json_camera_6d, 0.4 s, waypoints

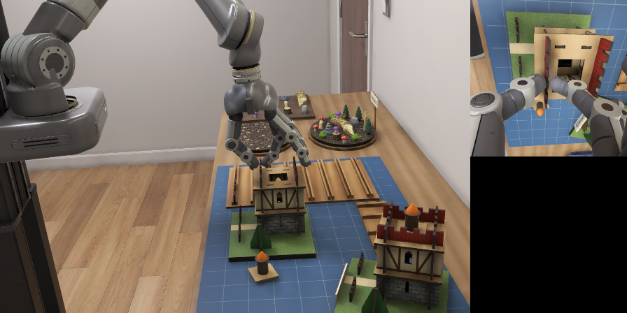R 54 5 1154, 16 92 35, 99 -13 -10, 4, tips 0 -16 175, 30 95 176, 0 12 177, -30 95 176. Base. Camera 624, -8 -93 -37
{"arm": {"position": [0.054, 0.005, 1.154], "rotation": [0.046, -0.361, 0.931, 0.986, -0.132, -0.100], "gripper": 0.004, "thumb": [0.000, -0.016, 0.175], "index": [0.030, 0.095, 0.176], "middle": [0.000, 0.012, 0.177], "ring": [-0.030, 0.095, 0.176]}, "base": [0.000, 0.000, 0.000]}

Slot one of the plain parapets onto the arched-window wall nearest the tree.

{"arm": {"position": [0.028, -0.029, 1.213], "rotation": [0.043, -0.364, 0.931, 0.986, -0.133, -0.098], "gripper": 0.027, "thumb": [0.000, -0.026, 0.176], "index": [0.030, 0.120, 0.160], "middle": [0.000, 0.024, 0.178], "ring": [-0.030, 0.121, 0.160]}, "base": [0.000, 0.000, 0.001]}
